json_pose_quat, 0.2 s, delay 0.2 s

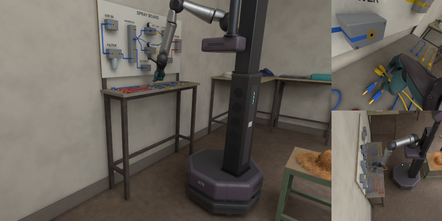R 552 206 810, 31 21 -93, 56 -83 0, 10, tips 18 29 107, 18 65 108, 6 43 74, -10 40 66, -21 39 60. Base. Camera -670 1207 996, 71 -66 -25, -67 -74 2
{"arm": {"position": [0.552, 0.206, 0.810], "rotation": [0.057, -0.939, -0.285, -0.183], "gripper": 0.010, "thumb": [0.018, 0.029, 0.107], "index": [0.018, 0.065, 0.108], "middle": [0.006, 0.043, 0.074], "ring": [-0.010, 0.040, 0.066], "little": [-0.021, 0.039, 0.060]}, "base": [0.000, 0.000, 0.000]}

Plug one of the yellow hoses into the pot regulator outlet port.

{"arm": {"position": [0.554, 0.205, 0.809], "rotation": [0.057, -0.938, -0.287, -0.184], "thumb": [0.018, 0.029, 0.106], "ring": [-0.010, 0.040, 0.067], "little": [-0.021, 0.039, 0.059]}}
